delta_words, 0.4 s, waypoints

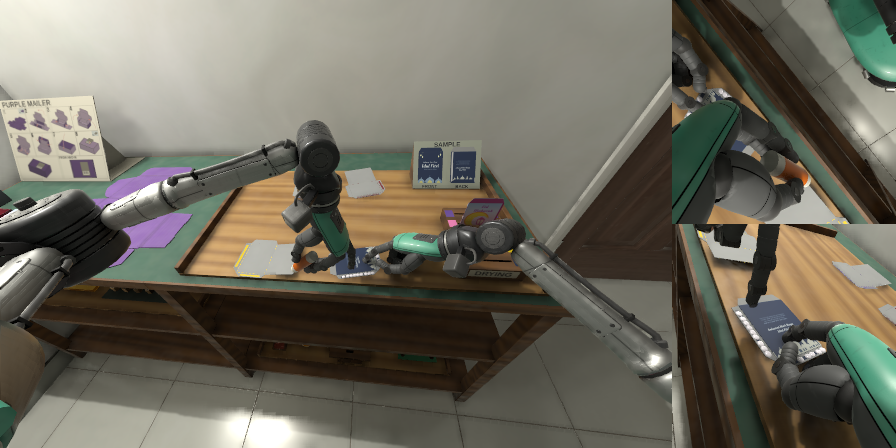R 88 441 308, -32 95 -8, -67 -16 72, 0, tips 33 78 94, 29 111 121, 6 40 64, -10 37 58, -22 38 54. L -84 351 286, -64 76 9, -75 -65 13, 12, tips 16 -32 124, 21 -59 127, 4 -58 126, -20 -139 103, -20 -37 55. Base. Head 18 29. Camera 1204, -5 67 74, 100 7 0

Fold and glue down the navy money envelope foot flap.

R right 3 down 3 near 34 tipaway 0t500500500i499497501m500500500r500500501l500500500 L right 4 down 4 away 26 tipnear 12 cw 4 tipleft 1 close 12t501489497i499508497m500505498r500500500l500501501 B500500500
